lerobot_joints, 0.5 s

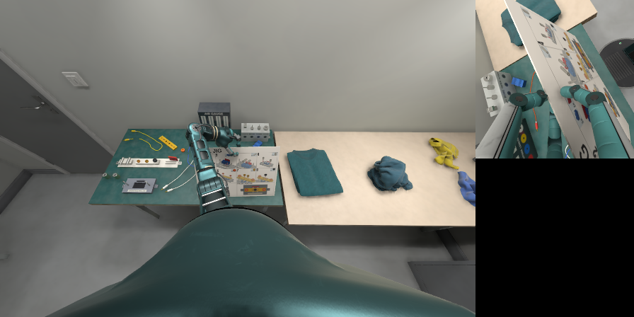R joints -16 37 65 -67 -93 -117, 584 -32 1066, -3 -50 -87, -47 77 -43, 12, tips 0 -13 153, 17 10 153, -9 5 153. Torso joints 835. Base. Camera 101 -5 1717, 55 -4 -83, -7 -100 0
{"j1.pos": -16.2, "j2.pos": 36.9, "j3.pos": 64.7, "j4.pos": -67.4, "j5.pos": -93.0, "j6.pos": -117.4, "grip.pos": 8, "thumb_x.pos": 0.0, "thumb_y.pos": -13.0, "thumb_z.pos": 153.1, "index_x.pos": 17.1, "index_y.pos": 9.9, "index_z.pos": 152.8, "middle_x.pos": -9.1, "middle_y.pos": 5.2, "middle_z.pos": 152.9, "t1.pos": 835.0, "forward.pos": 0.0, "left.pos": 0.0, "turn_left.pos": 0.0}

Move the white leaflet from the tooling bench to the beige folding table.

{"j1.pos": -16.2, "j2.pos": 36.8, "j3.pos": 64.8, "j4.pos": -67.5, "j5.pos": -93.0, "j6.pos": -117.3, "grip.pos": 0, "thumb_x.pos": 0.0, "thumb_y.pos": 6.6, "thumb_z.pos": 143.7, "index_x.pos": -2.7, "index_y.pos": -2.0, "index_z.pos": 140.6, "middle_x.pos": 11.9, "middle_y.pos": -7.1, "middle_z.pos": 138.6, "t1.pos": 835.0, "forward.pos": 0.0, "left.pos": 0.0, "turn_left.pos": 0.0}
